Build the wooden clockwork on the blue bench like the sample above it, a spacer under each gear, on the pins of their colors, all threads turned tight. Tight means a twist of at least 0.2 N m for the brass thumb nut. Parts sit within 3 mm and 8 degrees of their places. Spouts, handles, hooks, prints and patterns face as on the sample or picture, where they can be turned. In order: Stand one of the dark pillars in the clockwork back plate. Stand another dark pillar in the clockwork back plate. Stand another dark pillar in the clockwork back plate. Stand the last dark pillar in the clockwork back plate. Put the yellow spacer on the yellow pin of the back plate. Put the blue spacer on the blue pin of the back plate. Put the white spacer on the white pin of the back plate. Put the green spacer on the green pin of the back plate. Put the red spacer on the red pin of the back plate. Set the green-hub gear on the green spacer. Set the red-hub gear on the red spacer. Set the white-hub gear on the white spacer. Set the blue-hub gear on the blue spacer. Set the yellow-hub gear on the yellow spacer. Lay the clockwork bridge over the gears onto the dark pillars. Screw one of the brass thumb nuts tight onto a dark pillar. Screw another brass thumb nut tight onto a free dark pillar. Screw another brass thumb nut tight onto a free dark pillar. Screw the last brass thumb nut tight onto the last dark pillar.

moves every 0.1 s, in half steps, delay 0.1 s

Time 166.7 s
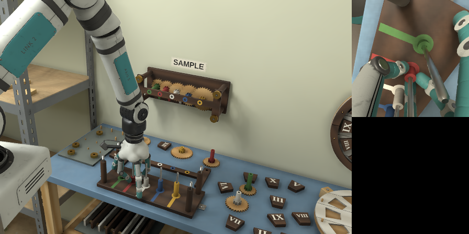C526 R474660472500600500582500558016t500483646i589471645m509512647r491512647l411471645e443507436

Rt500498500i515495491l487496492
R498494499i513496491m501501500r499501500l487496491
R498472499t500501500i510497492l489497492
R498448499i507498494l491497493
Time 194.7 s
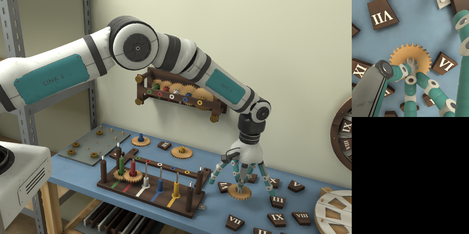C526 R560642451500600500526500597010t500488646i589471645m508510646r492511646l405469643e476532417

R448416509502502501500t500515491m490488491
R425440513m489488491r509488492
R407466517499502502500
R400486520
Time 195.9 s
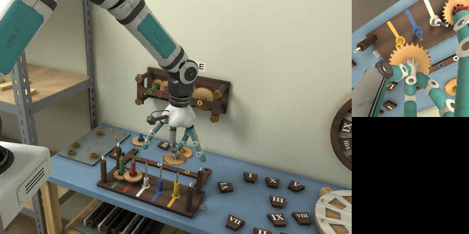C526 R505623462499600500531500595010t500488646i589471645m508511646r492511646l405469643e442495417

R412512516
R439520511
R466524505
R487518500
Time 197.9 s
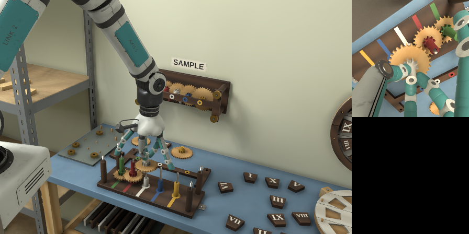C526 R485635467497600501533500594010t500488646i589471645m508511646r493511646l405469643e437494421

R500548497
R500538497
R500524497t501511494m490491493r507491494l496499497
R500512497t500504498m497497498r502497498l499500499
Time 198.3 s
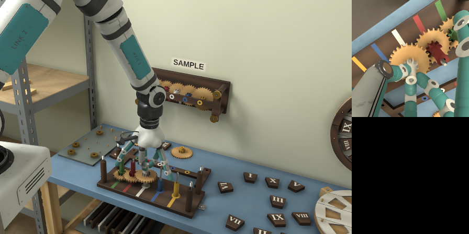C526 R485645467497600501533501594010t500488646i589471645m508511646r493511646l405469643e442499425

R498504499t500500499m500501500r500501500l499500500
Rt500500499
R498496499t500500499m500501500r500501500
Rt500499500m500501500
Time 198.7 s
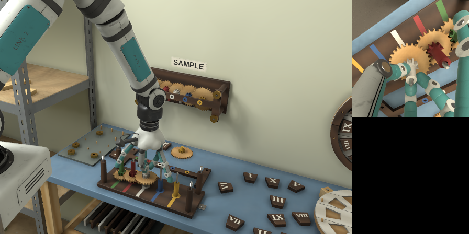C526 R485646467497600501533500594013t500487646i589471645m509512647r492512646l406470644e443500426

Rt500496500i504499498m502502499r498502499l496499498
Rt500492500i511497494m503505499r496505499l492497494
Rt500494500i513496492m503504500r496505500l489496492
Ri513496492r498503501l492497494
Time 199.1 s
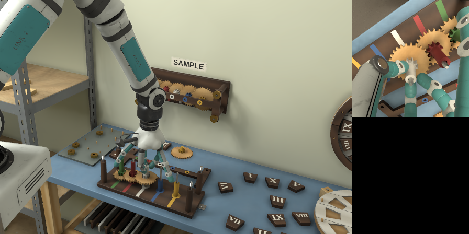C526 R485646467497600501533500594022t500481646i596469642m511515646r489515645l402468641e443500426

R500494497i511496491r499501501l488496490
R500474497501502498500i510497492
R497450500504506495500i507498494l495498495
R492428511504514491500l497499497
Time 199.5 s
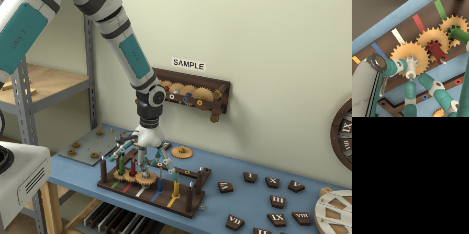C526 R485642467498600501534499594026t500479646i610464632m512517647r488517647l390464632e442499425

R482420527506520489500i502499498l498499498
R471446555508524486500
R461482578509526484500
R457510590510526487500
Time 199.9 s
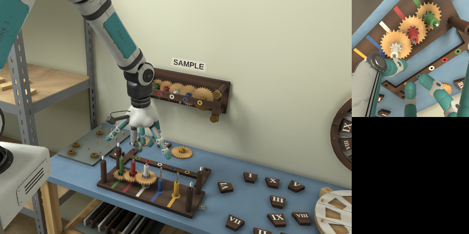C526 R480629476508599506548490587026t500479646i612463629m512517647r488517647l388463629e431491420

R458524591510524487500
R458528589512524487500
R456528587515526486500
R458524586515528486500
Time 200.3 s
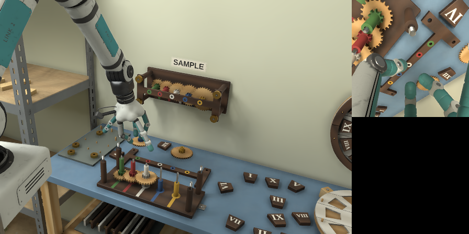C526 R471634497520597511562478575026t500479646i613463629m512517647r488517647l388463629e427495430

R462522584515526486500
R470528585518526486500
R480534590520528487500
R494540591518526489500
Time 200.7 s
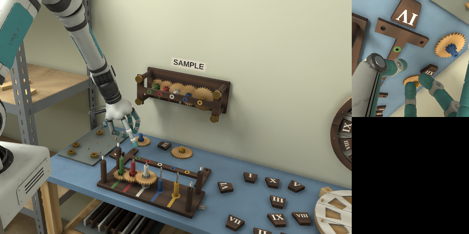C526 R464640517533593517573463558026t500479646i613463629m512517647r488517647l388463629e422502443

R508544589518524489500
R523546583517520490500
R530546576514518491500
R529538557513514492500
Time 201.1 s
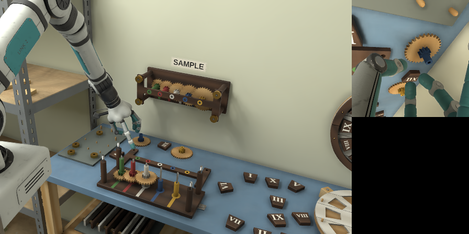C526 R466650537544587522578451540026t500479646i613463629m512517647r488517647l388463629e420517457

R521526538511508496500
R514510518
R508502503501502498500
hold
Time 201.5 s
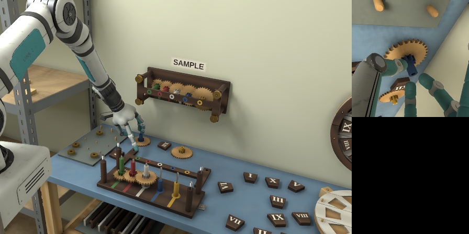C526 R470655545547585524578447533026t500479646i613463629m512517647r488517647l388463629e422527463

hold
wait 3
R502498497
hold
hold
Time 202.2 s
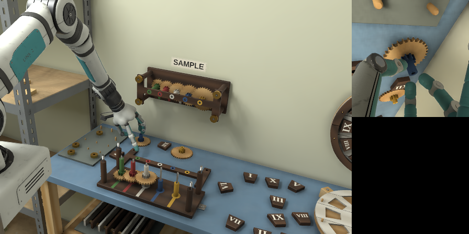C526 R470656544548585524578447532026t500479646i613463629m512517647r488517647l388463629e422527463

hold
R509510502
R515520504
R516522505
R512516504502502501500t500501500m499499500r501499500
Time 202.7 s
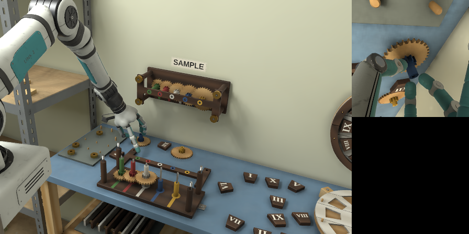C526 R472658545548585524578447533026t500479646i613463629m512517647r488517647l388463629e423530464

R506510502t500504500m497496500r503496500
R502504501t500504500
Rt500504500m497496500r503496500
Rt500499500m499499499r503495500
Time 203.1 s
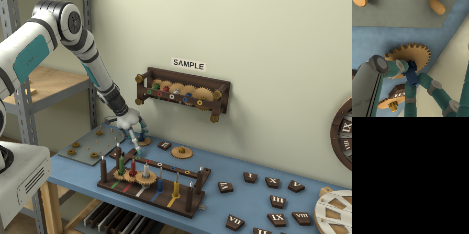C526 R473661546547585524579447532020t500482646i613463629m511515647r490515647l388463629e424533465

Rt500503498m497496497r502497498
Rt500510494i496501503m494491494r505493494l504502504
Rt500515492i494502505m491488492r508490492l506502505
R500496497t500511495i494502505m493491495r506493495l506502505
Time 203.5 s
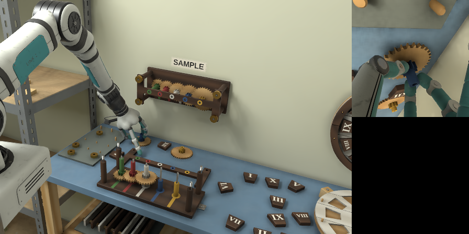C526 R473661546547585524579447532017t500483646i612464630m510513646r491513646l388463630e424533465

R496488495i494502505m493491494l506502505
R492482491t500509495i494502505r506493495l506502505
R489480492i494502504l506502504
R490482493t500506496i494502504r506493495l506502504
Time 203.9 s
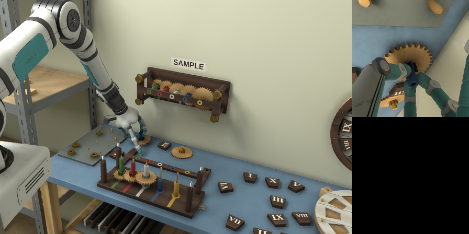C526 R472659545547585524579447532012t500488644i604466636m509512646r491511646l396466636e423530464

Ri494502504m494494496r505494496l506502504
Ri493502504l507502504
Ri493502504m493495496l506502504
hold
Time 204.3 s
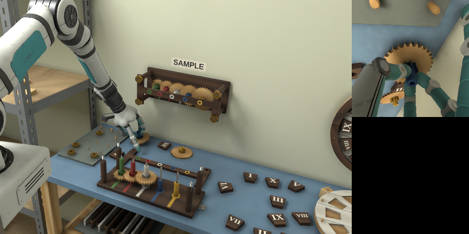C526 R471657545547585524579447532011t500488644i597468641m509510645r491511645l403469642e422528463

R499494494i495502502l503501502
R493482480l501500500
R486470462
R480458440
